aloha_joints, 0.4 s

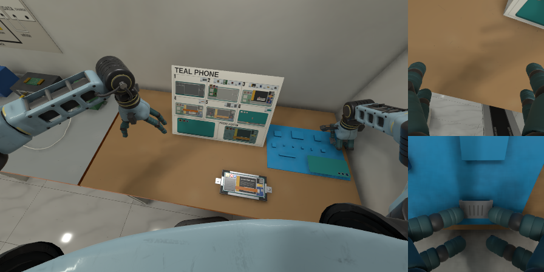R joints 66 60 -113 42 95 -52 5, 412 -652 10, -9 -29 -95, 96 -28 0, 22, tips 18 -19 109, 19 19 109, -19 19 109, -19 -19 109. L joints 70 44 -77 104 -104 93 -31, 461 160 189, 0 0 -100, 0 -100 0, 112, tips 19 66 131, 19 -66 131, -19 -66 131, -19 66 131. Torso joints 782. Base. Camera 121 -9 666, 51 -6 -86, -11 -99 0
[1.225, 0.764, -1.342, 1.823, -1.819, 1.615, -0.547, 1.00, 0.019, 0.066, 0.131, 0.019, -0.066, 0.131, -0.019, -0.066, 0.131, -0.019, 0.066, 0.131, 1.152, 1.040, -1.969, 0.728, 1.658, -0.912, 0.091, 0.20, 0.018, -0.019, 0.109, 0.019, 0.019, 0.109, -0.019, 0.019, 0.109, -0.019, -0.019, 0.109, 0.782, 0.000, 0.000, 0.000]

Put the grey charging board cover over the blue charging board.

[1.226, 0.764, -1.342, 1.822, -1.819, 1.615, -0.548, 1.00, 0.019, 0.066, 0.131, 0.019, -0.066, 0.131, -0.019, -0.066, 0.131, -0.019, 0.066, 0.131, 1.152, 1.039, -1.969, 0.726, 1.659, -0.912, 0.090, 0.05, 0.019, -0.016, 0.107, 0.019, 0.016, 0.107, -0.019, 0.015, 0.107, -0.019, -0.016, 0.108, 0.782, 0.000, 0.000, 0.000]
